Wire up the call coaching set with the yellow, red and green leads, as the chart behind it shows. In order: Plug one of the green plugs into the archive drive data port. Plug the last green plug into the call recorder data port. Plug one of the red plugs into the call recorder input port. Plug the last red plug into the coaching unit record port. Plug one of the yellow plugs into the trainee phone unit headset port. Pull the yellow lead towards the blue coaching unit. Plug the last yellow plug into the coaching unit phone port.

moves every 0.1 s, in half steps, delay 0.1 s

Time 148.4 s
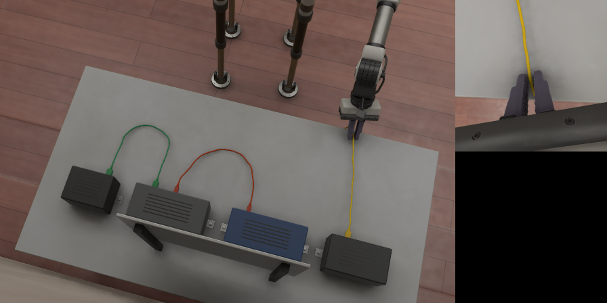C572 R599872381497584446400500504010e618811501

hold
R500500500500500500497
hold
hold
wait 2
R500490500503500500507
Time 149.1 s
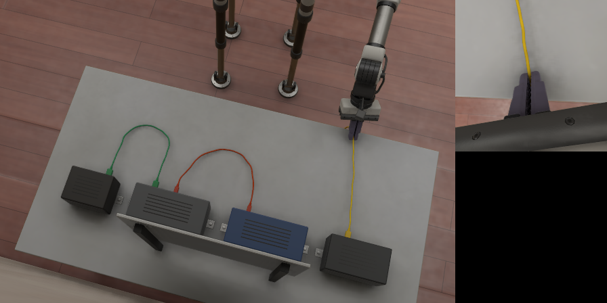C572 R599872381497584446400500504003e618811501

R499478499508500500500
R497460497516500499500
R497446494520498498500
R496436490521498500500
R494432487518496500500
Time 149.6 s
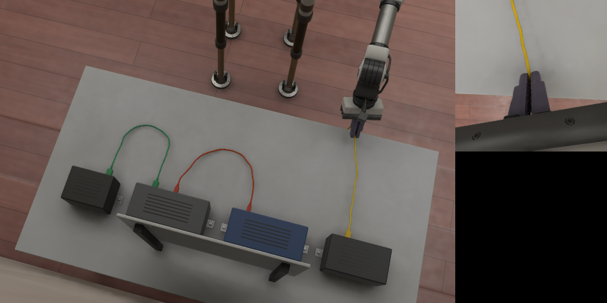C572 R598864380498589455400500503004e617804496

R491430484513492499500
R488430484508484500500
R487432482506476500500
R481436479501470499500e486464467
R467446476501468499500e489480461
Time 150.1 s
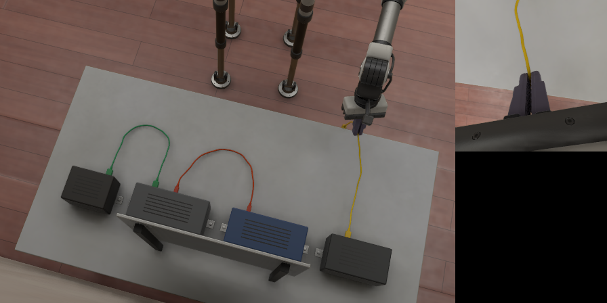C572 R596846376503593463401499490004e614791487

R453458475500468500500e493498450
R443468473500470500500e490498444
R438478473499468499500e491504439
R436484474499466499500e487502434
R435490475496466498500e481496434
